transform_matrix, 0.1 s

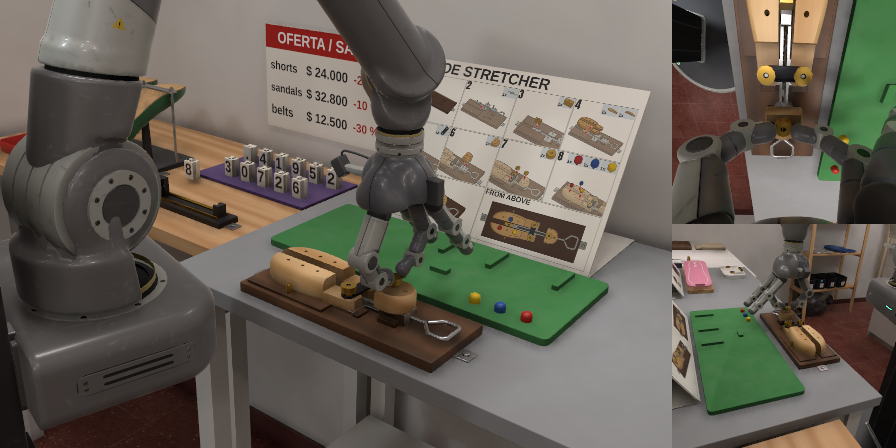R 447 -18 74, 0 0 -100, 97 24 0, 15, tips 0 -21 158, 30 125 157, 0 18 160, -30 125 157. Camera -159 -745 547, 53 75 -39, 82 -57 1
matrix: -0.239 0.971 0.003 0.447 0.971 0.239 0.000 -0.018 -0.001 0.003 -1.000 0.074; gripper: 0.015; thumb: 0.000 -0.021 0.158; index: 0.030 0.125 0.157; middle: 0.000 0.018 0.160; ring: -0.030 0.125 0.157

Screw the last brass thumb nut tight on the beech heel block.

matrix: 0.208 0.978 0.003 0.447 0.978 -0.208 -0.001 -0.019 -0.001 0.003 -1.000 0.074; gripper: 0.000; thumb: 0.000 -0.018 0.156; index: 0.030 0.118 0.162; middle: 0.000 0.013 0.158; ring: -0.030 0.118 0.163
